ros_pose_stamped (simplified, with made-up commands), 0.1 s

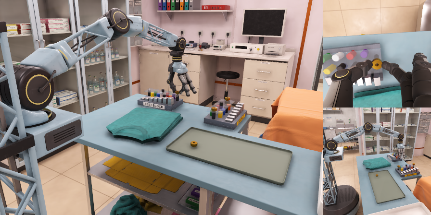R 977 -76 103, 2 -3 -100, -14 -99 3, 22, tips 0 -24 176, 30 103 174, 0 21 178, -30 94 177. Base. Camera -392 -756 537, 81 47 -34, 50 -86 0
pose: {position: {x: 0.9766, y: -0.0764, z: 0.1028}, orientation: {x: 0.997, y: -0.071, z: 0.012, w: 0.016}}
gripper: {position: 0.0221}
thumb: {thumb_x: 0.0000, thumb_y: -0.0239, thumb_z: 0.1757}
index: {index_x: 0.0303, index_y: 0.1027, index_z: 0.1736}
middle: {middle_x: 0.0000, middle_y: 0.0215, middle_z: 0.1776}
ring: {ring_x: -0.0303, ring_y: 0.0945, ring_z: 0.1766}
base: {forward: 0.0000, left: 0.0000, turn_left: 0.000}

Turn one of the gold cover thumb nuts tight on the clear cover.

pose: {position: {x: 0.9757, y: -0.0773, z: 0.1025}, orientation: {x: 0.964, y: -0.263, z: 0.004, w: 0.020}}
gripper: {position: 0.0075}
thumb: {thumb_x: 0.0000, thumb_y: -0.0104, thumb_z: 0.1709}
index: {index_x: 0.0303, index_y: 0.1078, index_z: 0.1700}
middle: {middle_x: 0.0000, middle_y: 0.0006, middle_z: 0.1693}
ring: {ring_x: -0.0303, ring_y: 0.0943, ring_z: 0.1767}
